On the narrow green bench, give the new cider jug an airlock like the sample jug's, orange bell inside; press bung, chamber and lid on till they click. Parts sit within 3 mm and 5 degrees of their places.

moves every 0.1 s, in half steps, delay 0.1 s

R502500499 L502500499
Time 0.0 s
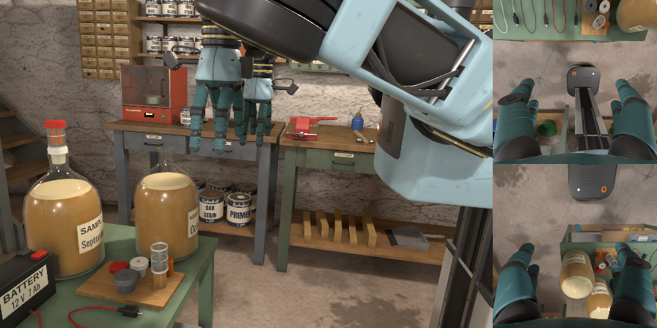C516 R508538454500600500481500402112t519434631i519566631m481566631r481434631e560467508 L491526387500600500519500598112t519566631i519434631m481434631r481566631e506484313

B503497500
B509488499
R501500502 B518476499
L498500510 B526465499
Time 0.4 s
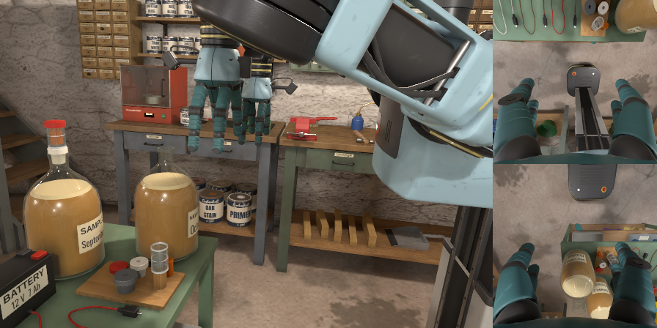C516 R507537456500600501481501402112t519434631i519566631m481566631r481434631e559467510 L490526389500600501519499598112t519566631i519434631m481434631r481566631e505484315

B532457498
B536452498
B538450498
B536452498
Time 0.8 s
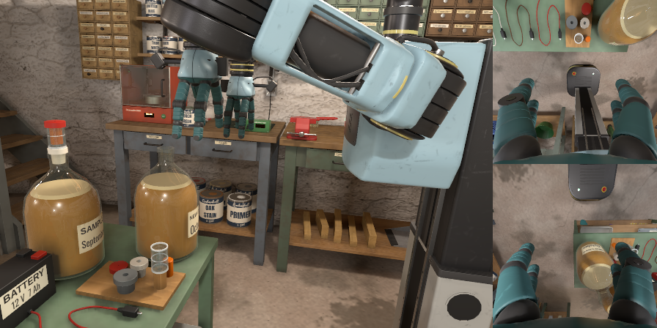C516 R497538479500600500480500402112t519434631i519566631m481566631r481434631e551468529 L479526412500600500520500598112t519566631i519434631m481434631r481566631e495484335

B532457498
B526466498
B519476499
B510488499
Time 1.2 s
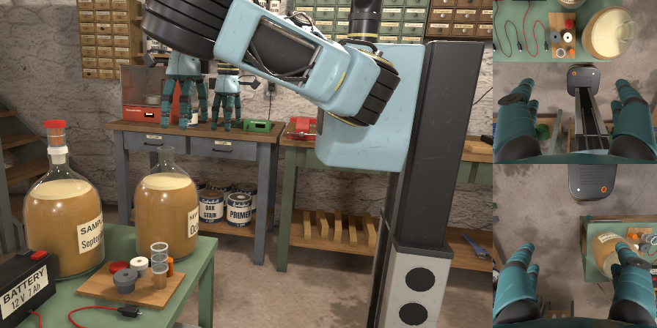C516 R488538498500600499479499402112t519434631i519566631m481566631r481434631e542467549 L470526432500600499521500598112t519566631i519434631m481434631r481566631e485484355

hold
hold
hold
hold
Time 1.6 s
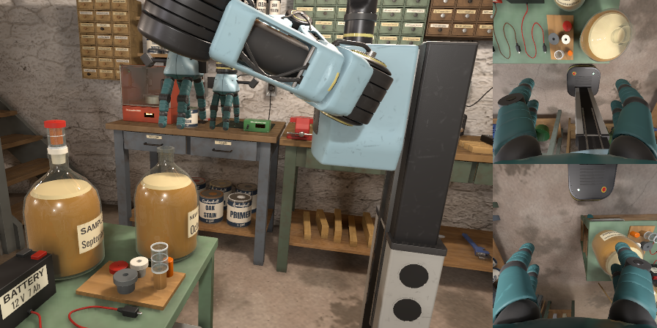C516 R488537499500600500480500402112t519434631i519566631m481566631r481434631e540467553 L470526432500600500521500598112t519566631i519434631m481434631r481566631e483484358

hold
hold
hold
hold
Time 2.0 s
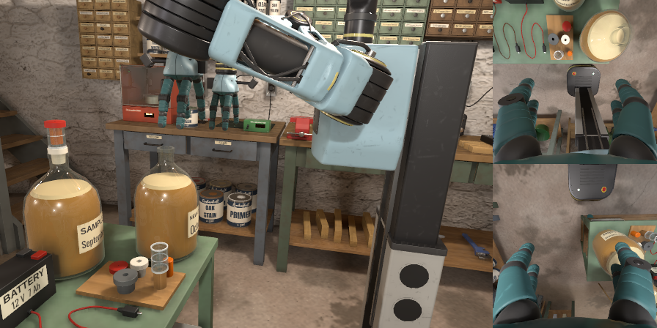C516 R487538500500600500479500402112t519434631i519566631m481566631r481434631e540467553 L469526433500600500521500598112t519566631i519434631m481434631r481566631e483484359

hold
hold
hold
L479512495t500492500i500508500m500508500r500492500
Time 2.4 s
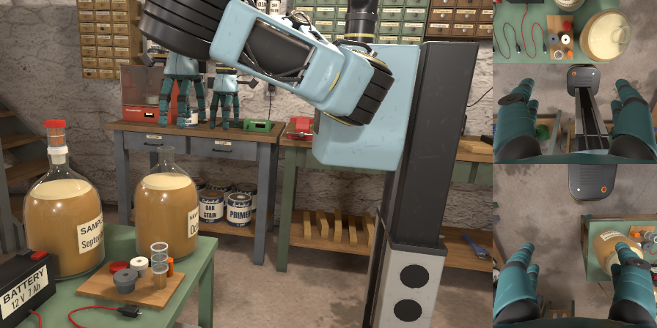C516 R487538499500600500479500402112t519434631i519566631m481566631r481434631e540467553 L469526433500600500521500598112t519566631i519434631m481434631r481566631e483484359

L458526489t500488500i500512500m500512500r500488500
L428544479500502500500t500489500i500512500m500512500r500488500
L410556471t500489500i500511500m500511500r500489500
L400566465t500489500i500511500m500511500r500489500
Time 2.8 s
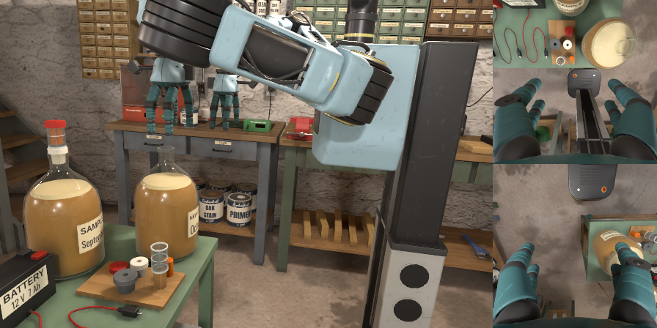C516 R488538499500600500479500402112t519434631i519566631m481566631r481434631e540467553 L461531431501600500521500598092t519554631i519446631m481446631r481555631e483486359

L405574462501502502500t500489500i500511500m500511500r500489500
L429592470t500489500i500511500m500511500r500489500
L456608481499504503500t500489500i500511500m500511500r500489500
L481622490t500489500i500511500m500511500r500489500e495542498
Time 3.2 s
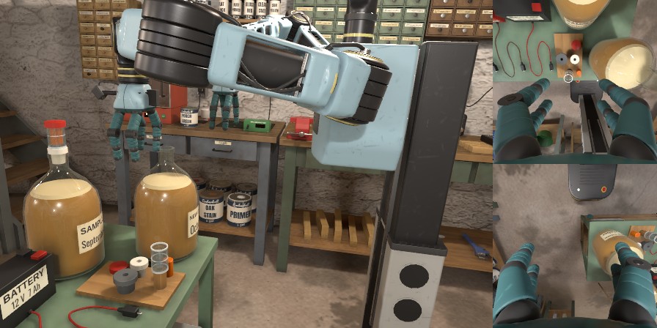C516 R487538499500600500479500402112t519434631i519566631m481566631r481434631e540467553 L445545426501600500522499598066t519540631i519458631m481458631r481542631e481493358

L494628497t500495500i500510500m500510500r500490500
L501632497501502502500t500496500i500505500m500505500r500495500
L503632501t500496499i500504499m500504499r500496499
L504632503501502502500t500488497i500516496m500516496r500484496
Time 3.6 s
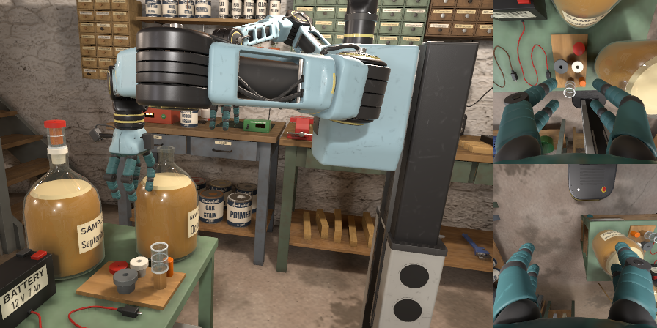C516 R487538499500600500479500402112t519434631i519566631m481566631r481434631e540467553 L443567425501600499524500597049t519532631i519467632m481467632r481533631e480501359

L506630506t500499500i500501500m500501500r500499500
L506626511t500503501
L507620512
L506596511
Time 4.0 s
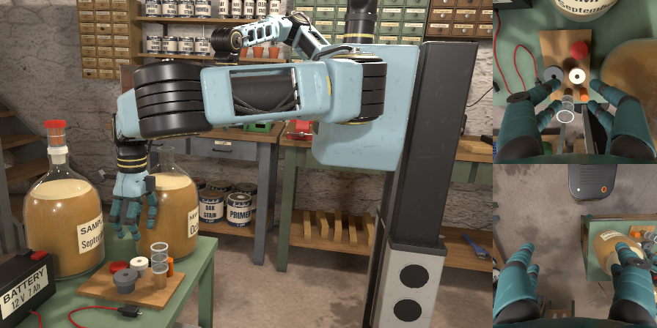C516 R487538499500600500479500402112t519434631i519566631m481566631r481434631e540467553 L444590426501600499524500597042t519530631i519471631m481471631r481529631e479511362

L506568506
L504536503
hold
L503504501
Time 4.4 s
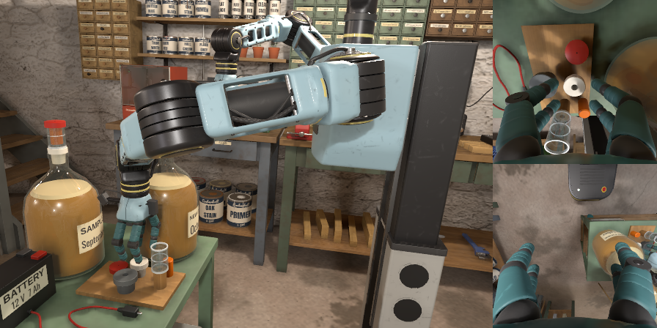C516 R487538499500600500479500402112t519434631i519566631m481566631r481434631e540467553 L444601427501600500524500597046t519531631i519469631m481469631r481531631e478517365

L503500501501500502500
hold
hold
hold
hold
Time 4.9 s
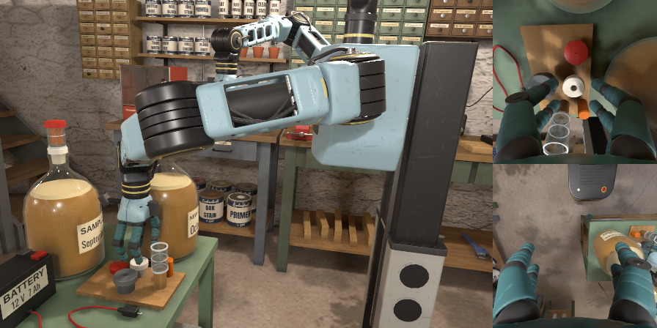C516 R487538499500600500479500402112t519434631i519566631m481566631r481434631e540467553 L444602427500600500524500597046t519531631i519469631m481469631r481531631e478517365

hold
L504498498
hold
hold
L502498499
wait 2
L502516499t500495500i500505500m500505500r500495500
L501534497
L501540497t500494500i500506500m500506500r500495500
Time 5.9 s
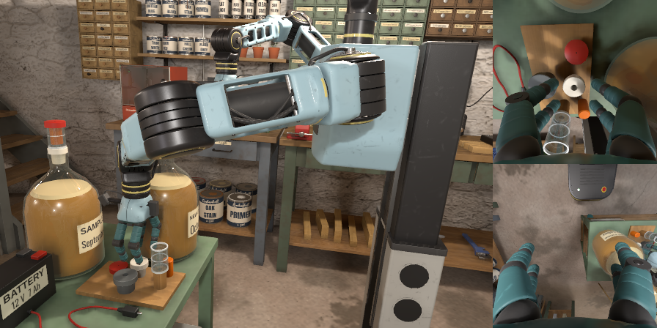C516 R487538499500600500479500402112t519434631i519566631m481566631r481434631e540467553 L444602427500600500524500597044t519530631i519470631m481470631r481530631e478517365

L501532497t500494500i500506500m500506500r500494500e497510515
L502518499t500494500i500506500m500506500r500494500
Lt500494500i500506500m500506500r500494500
Lt500494500i500506500m500506500r500494500
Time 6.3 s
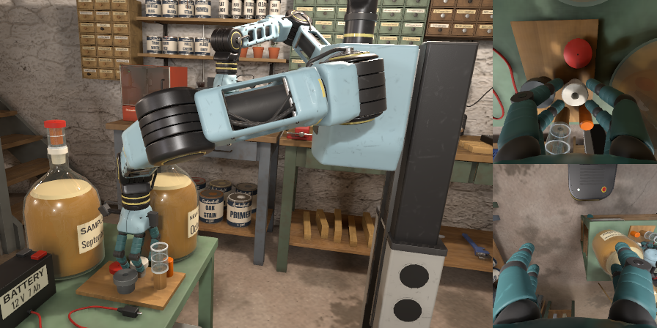C516 R487538499500600500479500402112t519434631i519566631m481566631r481434631e540467553 L444608427500600500524500597029t519522631i519477631m481477631r481524631e478519367

Lt500494500i500506500m500506500r500494500
Lt500499500i500506500m500501500r500494500
Lt500495498i500507498m500507498r500494498
Lt500487494i500518492m500519492r500482492
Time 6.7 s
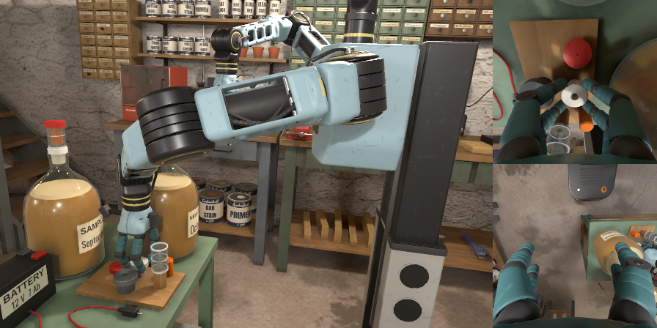C516 R487538499500600500479500402112t519434631i519566631m481566631r481434631e540467553 L444608427500600500524500597020t519518632i519481632m481480632r481519632e478519367

L502494499t500480491i500528485m500530485r500472485
L502472499t500480490i500531483m500532483r500470483
L502444499t499481491m500530484
L502410499t499483492
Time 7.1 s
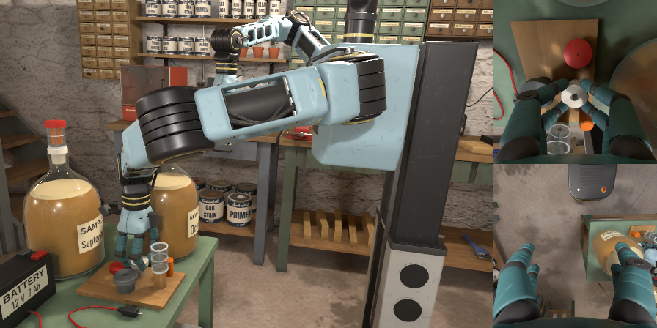C516 R487538499500600500479500402112t519434631i519566631m481566631r481434631e540467553 L444607427500600500524500597014t520514629i519484631m481484630r481516630e478519367

L503386501
L503370501
L502366499
L502364499499490498500
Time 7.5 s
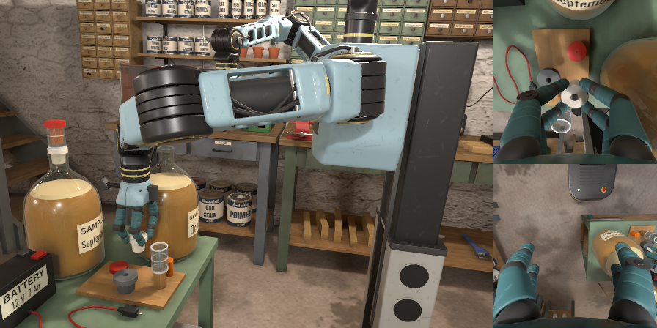C516 R487538499500600500479500402112t519434631i519566631m481566631r481434631e540467553 L444590427499600500524500597013t520514629i519484631m481484630r481516630e479511362

L502364499499478498500
L503364501499468498500
L503364501499466498500e502444504
L505368509499462498500e501444511
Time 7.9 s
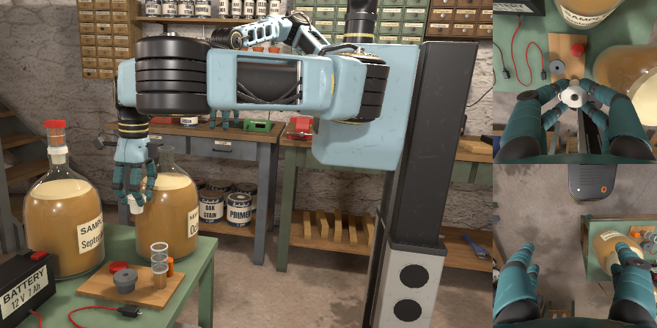C516 R487538499500600500479500402112t519434631i519566631m481566631r481434631e540467553 L444566427499600500514500599013t520514629i519484631m481484630r481516630e480502359

L507374521499460498500e497446524
L512390544499456498500e492452540
L515406567500456500500
L522434593500458500500
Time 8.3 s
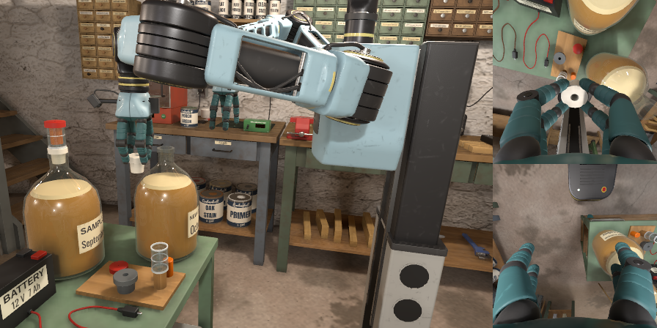C516 R487538499500600500479500402112t519434631i519566631m481566631r481434631e540467553 L445544430500600500491500600013t520514629i519484631m481484630r481516630e480493362

L528460612500460500500
L532484624500462500500t498484493i501530483m501529484r501471484
L531496622500466500500
L526502600501472502500
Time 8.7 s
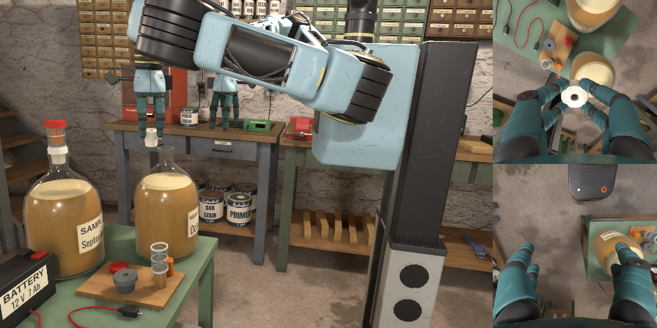C516 R487538499500600500479500402112t519434631i519566631m481566631r481434631e540467553 L449536448500600500466500594013t520514629i519484631m481484630r481516630e477488377

L520504571501480502500i501529483m501529484r501471484
L512502539i501529483m501529484r501471484
Li501529484m501529484r501471484
Li501529484m501529484r501471484
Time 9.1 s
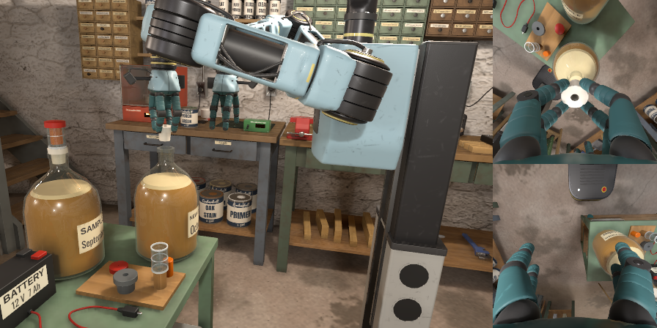C516 R487538500500600500479500402112t519434631i519566631m481566631r481434631e540467553 L453536463500600499454501589013t520514629i519485630m481484630r481516630e476487390

L503500496502500499500i501529484m501529484r501471484
Li501529484m502529484r502471484
Li502529484m502529484r502471484
L502498499i502529484m502529484r502471484
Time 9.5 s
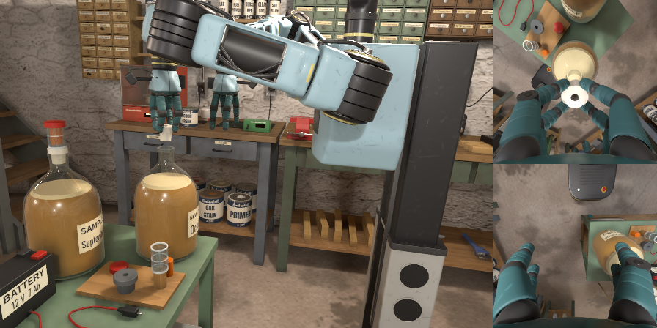C516 R487538500500600500479500402112t519434631i519566631m481566631r481434631e540467553 L453536463500600500453500588013t520514630i519485630m481484630r481516630e476487390

Li502529484m502529484r502471484
Li502529484m502529484r502471484
L504502498i502529484m502529484r502471484
L503512496i502529484m502529484r502471484
L502526495i502529484m502529484r502471484
L500534496i502529484m502529484r502471484
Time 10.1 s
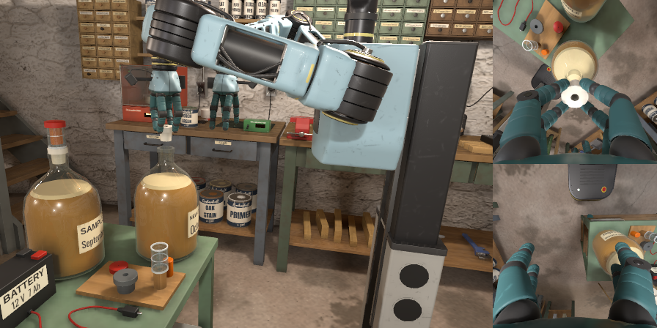C516 R487538500500600500479500402112t519434631i519566631m481566631r481434631e540467553 L453537463500600500453500588013t520514630i519485630m481484630r481516630e476487390

L500538496i502529484m502529484r502471484
L501536497t497484493i502529484m502529484r502471484
L504536498i502529484m502529484r502470484
L504532498i502529484m502529484r502470484
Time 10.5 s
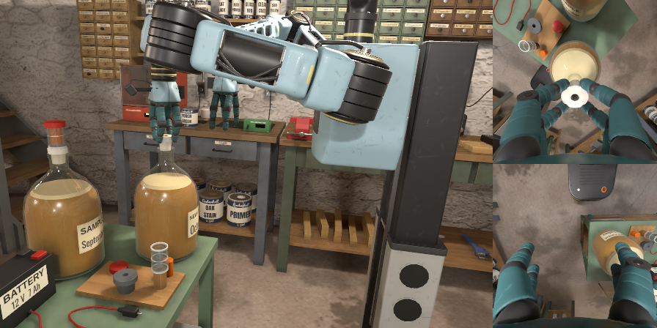C516 R487538500500600500479500402112t519434631i519566631m481566631r481434631e540467553 L452543463500600500453500588013t520514630i519485630m481484630r481516630e475490390

L504528498i502529484m502529484r502470484
L501524497t498483493i502529484m502529484r502470484
L502526499i502529484m502529484r502470484
L502526499t499481491r500471484
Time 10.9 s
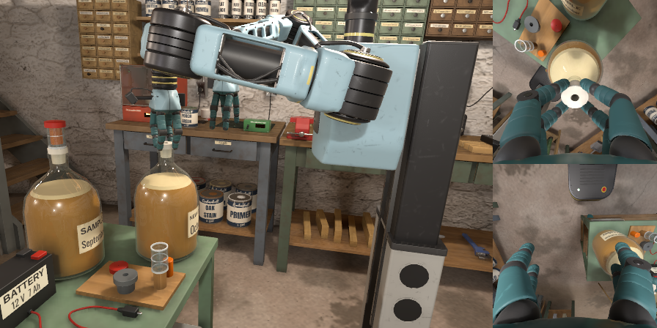C516 R488538499500600500479500402112t519434631i519566631m481566631r481434631e540467553 L453547463500600500453500588013t519514630i519485630m481484630r481516630e475492389

hold
L502524499
hold
hold
L502516499
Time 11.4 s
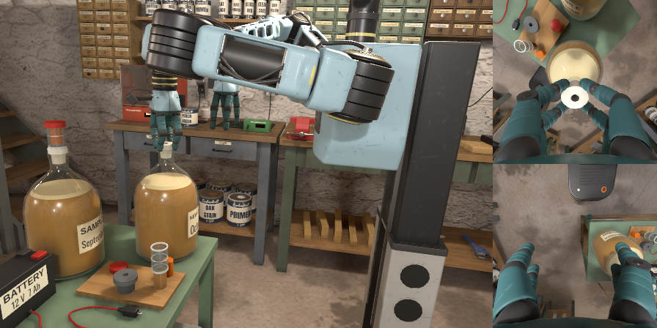C516 R488538499500600500479500402112t519434631i519566631m481566631r481434631e540467553 L453548463500600500454500589013t520514629i519485630m481484630r481516630e475492390

L502508499
L502500499
L502494499
L502492499
hold
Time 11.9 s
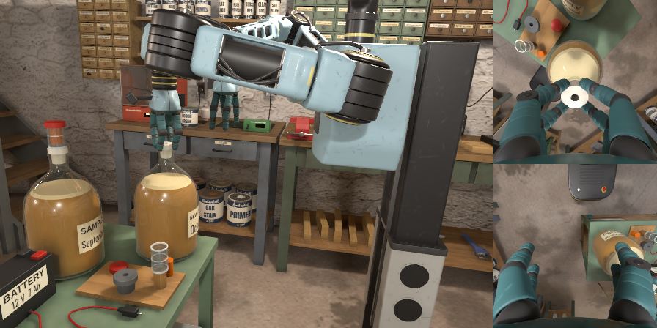C516 R487538500500600500479500402112t519434631i519566631m481566631r481434631e540467553 L453547463500600500454500589013t520514629i519485630m481484630r481516630e475492390

hold
L502498499t499486494i500522489m500523489r500478489
L502502499t500495498i500508497m500508497r500492497
Lt500501500i500499500m500499500r500501500
Lt500503500i500497500m500497500r500503500
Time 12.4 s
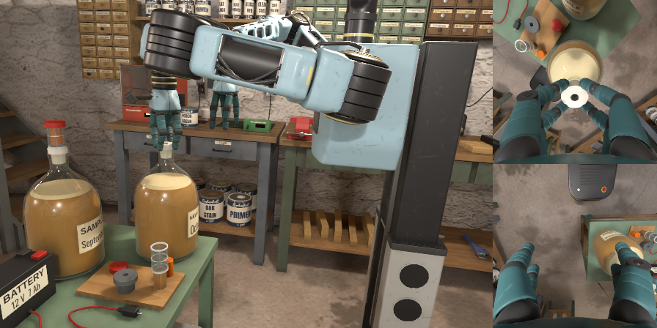C516 R487538500500600500479500402112t519434631i519566631m481566631r481434631e540467553 L453547463500600500454500589014t520514630i519484630m481483630r481516630e475492389

Lt499505500i500496500m500496500r500505500
Lt499515501i500486500m500486500r500514500
Lt499517501i500484500m500484500r500516500
Lt499511501i500489500m500489500r500509500
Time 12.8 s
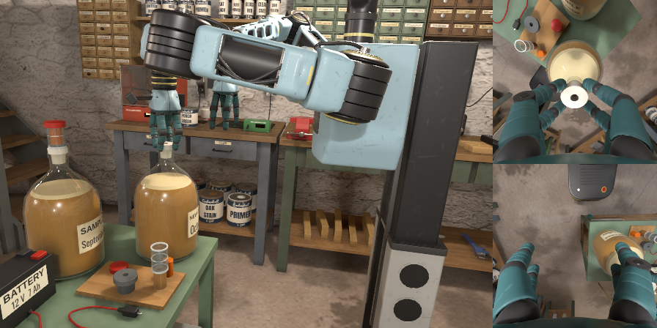C516 R487538500500600500479500402112t519434631i519566631m481566631r481434631e540467553 L453548463500600500453500588027t520521630i519478631m481478630r481522630e475492390

Lt499503500i500496500m500497500
L503500496
Lt500499500i500501500
L503500496r500499501
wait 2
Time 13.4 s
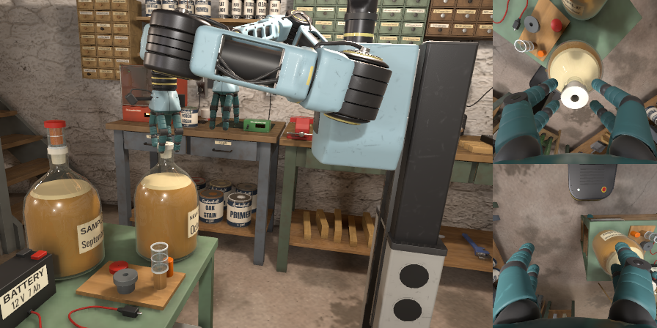C516 R487538500500600500479500402112t519434631i519566631m481566631r481434631e540467553 L453548463500600500453500588046t519531631i519468631m481468631r481531631e475492389

L504476498
L503454494
L505444479500494500500e508468485
L507452458500488500500e507472462
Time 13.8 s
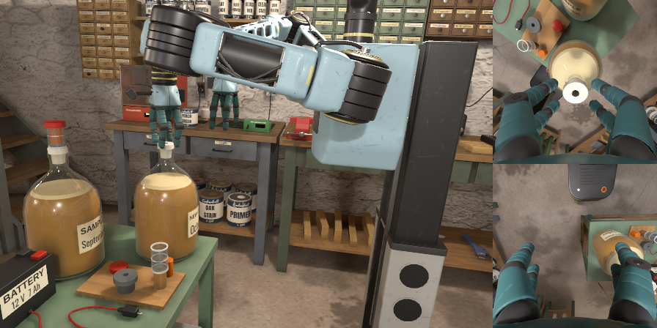C516 R487538500500600500479500402112t519434631i519566631m481566631r481434631e540467553 L453543462500600500453500588046t519531631i519469631m481469631r481531631e475491389

L512472425500480500500
L515486397500474500500
L518496377500468500500
L519500370499466498500
